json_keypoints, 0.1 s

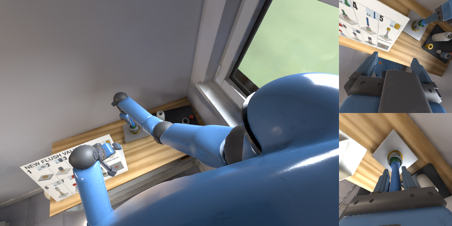R 616 -40 169, 0 0 -100, 70 -71 0, 34. L 403 115 307, 33 -10 -94, 9 -99 14, 94. Base. Camera 92 -35 949, 48 -27 -83, -50 -87 0
{"right": {"points": [615.9, -39.5, 288.6, 597.3, -20.4, 168.4, 635.4, -59.3, 168.7]}, "left": {"points": [363.5, 127.6, 420.0, 408.1, 59.2, 315.2, 397.7, 171.7, 299.5]}, "base": [0.0, 0.0, 0.000]}

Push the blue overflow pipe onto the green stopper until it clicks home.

{"right": {"points": [615.7, -38.8, 326.1, 597.2, -19.8, 205.9, 635.3, -58.6, 206.2]}, "left": {"points": [363.4, 127.5, 420.2, 408.0, 59.2, 315.4, 397.7, 171.6, 299.7]}, "base": [-0.1, 0.1, 0.000]}
